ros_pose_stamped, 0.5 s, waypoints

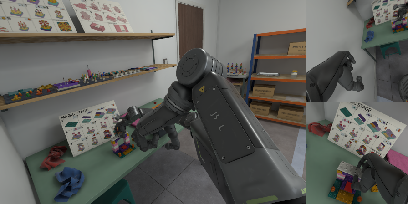R 527 -437 106, 26 14 -96, 59 -81 4, 16, tips 17 25 106, 18 67 109, 6 45 63, -10 43 56, -22 42 51. L 339 150 403, 0 0 -100, -94 35 0, 28, tips 16 -17 106, 16 -77 107, 6 -44 74, -10 -40 66, -21 -39 60. Base. Camera 371 462 648, -10 -93 -34, -99 14 -9
right_pose: {position: {x: 0.5270, y: -0.4369, z: 0.1055}, orientation: {x: -0.939, y: -0.310, z: -0.147, w: 0.025}}
right_gripper: {position: 0.0159}
right_thumb: {thumb_x: 0.0166, thumb_y: 0.0250, thumb_z: 0.1061}
right_index: {index_x: 0.0178, index_y: 0.0672, index_z: 0.1085}
right_middle: {middle_x: 0.0062, middle_y: 0.0447, middle_z: 0.0631}
right_ring: {ring_x: -0.0105, ring_y: 0.0426, ring_z: 0.0556}
right_little: {little_x: -0.0222, little_y: 0.0421, little_z: 0.0507}
left_pose: {position: {x: 0.3387, y: 0.1497, z: 0.4025}, orientation: {x: -0.571, y: 0.821, z: 0.001, w: 0.000}}
left_gripper: {position: 0.0281}
left_thumb: {thumb_x: 0.0164, thumb_y: -0.0172, thumb_z: 0.1064}
left_index: {index_x: 0.0163, index_y: -0.0768, index_z: 0.1074}
left_middle: {middle_x: 0.0060, middle_y: -0.0438, middle_z: 0.0739}
left_ring: {ring_x: -0.0099, ring_y: -0.0404, ring_z: 0.0659}
left_little: {little_x: -0.0209, little_y: -0.0389, little_z: 0.0595}
base: {forward: 0.0000, left: 0.0000, turn_left: 0.000}

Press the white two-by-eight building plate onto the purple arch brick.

right_pose: {position: {x: 0.5269, y: -0.4376, z: 0.1036}, orientation: {x: -0.939, y: -0.310, z: -0.147, w: 0.025}}
right_gripper: {position: 0.0011}
right_thumb: {thumb_x: 0.0163, thumb_y: 0.0276, thumb_z: 0.1044}
right_index: {index_x: 0.0184, index_y: 0.0610, index_z: 0.1056}
right_middle: {middle_x: 0.0062, middle_y: 0.0447, middle_z: 0.0630}
right_ring: {ring_x: -0.0107, ring_y: 0.0428, ring_z: 0.0554}
right_little: {little_x: -0.0218, little_y: 0.0421, little_z: 0.0506}
left_pose: {position: {x: 0.3388, y: 0.1498, z: 0.4023}, orientation: {x: -0.571, y: 0.821, z: 0.001, w: 0.000}}
left_gripper: {position: 0.0278}
left_thumb: {thumb_x: 0.0163, thumb_y: -0.0167, thumb_z: 0.1061}
left_index: {index_x: 0.0160, index_y: -0.0774, index_z: 0.1072}
left_middle: {middle_x: 0.0060, middle_y: -0.0438, middle_z: 0.0740}
left_little: {little_x: -0.0206, little_y: -0.0389, little_z: 0.0596}
base: {forward: -0.0001, left: -0.0002, turn_left: 0.000}
